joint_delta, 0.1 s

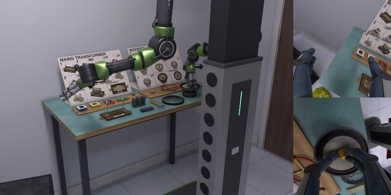R joints -10 -18 95 -20 -45 -145, 371 -192 70, -7 2 -100, -96 25 7, 17, tips 0 -19 146, 12 16 147, -12 16 147. L joints 78 -3 85 64 -98 19, 346 559 192, 74 27 -61, 41 -90 10, 126, tips 0 75 145, 12 -74 147, -12 -74 147. Torso joints 841. Base. Camera -975 1011 659, 78 -51 -35, -55 -84 -1

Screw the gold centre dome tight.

R475509491413443670483t500514495i500492497m500490497 B500500500
